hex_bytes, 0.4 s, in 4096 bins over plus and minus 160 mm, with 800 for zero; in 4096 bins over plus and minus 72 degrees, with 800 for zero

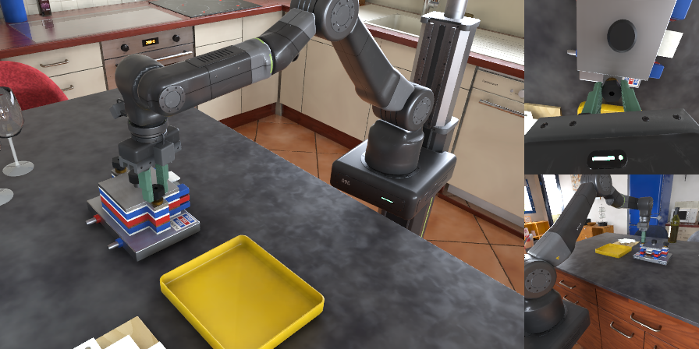R -189 507 736, 0 100 0, 56 0 83, 28. Base. Camera 628, 2 53 85, 100 -4 0

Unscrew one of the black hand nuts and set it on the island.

8008047F17FD7F2274FFF800800800
